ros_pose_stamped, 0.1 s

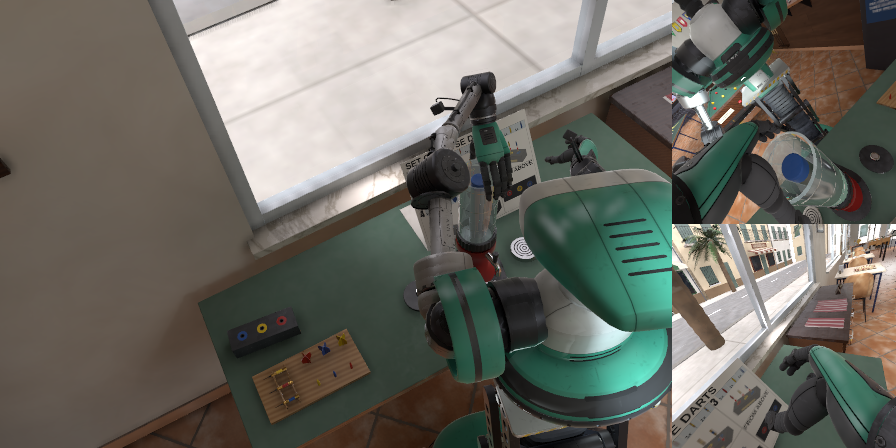R 554 -226 1127, 70 32 -64, 42 -91 0, 63, tips 15 8 124, 24 85 126, 7 86 125, -10 40 66, -22 39 59. L 463 17 1212, -3 3 -100, 100 1 -3, 96, tips 15 22 118, 21 -116 119, 4 -116 120, -12 -117 116, -28 -113 96. Base. Camera -445 357 2325, 61 2 -79, -16 -97 -15
right_pose: {position: {x: 0.5542, y: -0.2261, z: 1.1273}, orientation: {x: -0.884, y: -0.196, z: -0.415, w: 0.091}}
right_gripper: {position: 0.0625}
right_thumb: {thumb_x: 0.0152, thumb_y: 0.0080, thumb_z: 0.1241}
right_index: {index_x: 0.0240, index_y: 0.0854, index_z: 0.1256}
right_middle: {middle_x: 0.0067, middle_y: 0.0856, middle_z: 0.1250}
right_ring: {ring_x: -0.0098, ring_y: 0.0400, ring_z: 0.0660}
right_little: {little_x: -0.0216, little_y: 0.0389, little_z: 0.0594}
left_pose: {position: {x: 0.4625, y: 0.0174, z: 1.2115}, orientation: {x: -0.705, y: -0.709, z: 0.001, w: 0.019}}
left_gripper: {position: 0.0960}
left_thumb: {thumb_x: 0.0152, thumb_y: 0.0219, thumb_z: 0.1175}
left_index: {index_x: 0.0208, index_y: -0.1156, index_z: 0.1185}
left_middle: {middle_x: 0.0036, middle_y: -0.1158, middle_z: 0.1200}
left_ring: {ring_x: -0.0123, ring_y: -0.1167, ring_z: 0.1161}
left_little: {little_x: -0.0277, little_y: -0.1133, little_z: 0.0956}
base: {forward: 0.0000, left: 0.0000, turn_left: 0.000}

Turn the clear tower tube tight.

right_pose: {position: {x: 0.5541, y: -0.2249, z: 1.1272}, orientation: {x: -0.884, y: -0.197, z: -0.414, w: 0.091}}
right_gripper: {position: 0.0627}
right_thumb: {thumb_x: 0.0152, thumb_y: 0.0081, thumb_z: 0.1242}
right_middle: {middle_x: 0.0066, middle_y: 0.0857, middle_z: 0.1251}
right_ring: {ring_x: -0.0099, ring_y: 0.0404, ring_z: 0.0656}
right_little: {little_x: -0.0210, little_y: 0.0397, little_z: 0.0586}
left_pose: {position: {x: 0.4626, y: 0.0201, z: 1.2128}, orientation: {x: -0.516, y: -0.856, z: 0.010, w: 0.017}}
left_thumb: {thumb_x: 0.0150, thumb_y: 0.0218, thumb_z: 0.1178}
left_index: {index_x: 0.0208, index_y: -0.1156, index_z: 0.1186}
left_middle: {middle_x: 0.0036, middle_y: -0.1159, middle_z: 0.1199}
left_ring: {ring_x: -0.0123, ring_y: -0.1162, ring_z: 0.1161}
left_little: {little_x: -0.0277, little_y: -0.1138, little_z: 0.0955}
